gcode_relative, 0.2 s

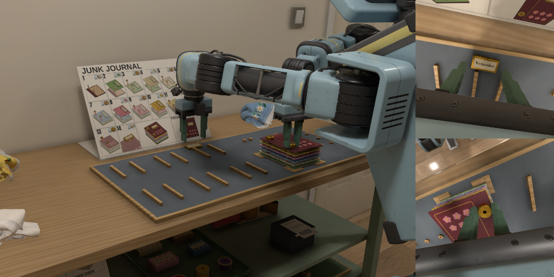R 368 96 87, 0 0 -100, 15 99 0, 24. L 655 244 54, -2 0 -100, -6 -100 0, 62. Base. Camera -486 1040 514, 76 -57 -32, -59 -81 3

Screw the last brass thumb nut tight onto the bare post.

T1 G91 G1 X-0.5 Y-0.2 Z0.0 A0.2 B-0.2 C-23.6 S0.0
